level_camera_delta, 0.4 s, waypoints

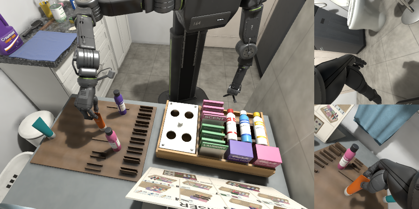R -254 519 376, 1 100 -3, -22 -3 -97, 4, tips 12 30 104, 20 46 106, 5 48 105, -8 35 51, -18 34 46. L 530 1036 923, -25 87 42, -88 -3 -47, 81, tips 13 10 103, 18 -89 104, 3 -90 105, -11 -90 102, -24 -88 86. Base. Camera 1428, -3 78 63, 100 4 0

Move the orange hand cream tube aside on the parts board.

R500505500497503499496t501507498i499496499m501498499r500499500l500500500 L500500499500500500500t500500500 B500500500
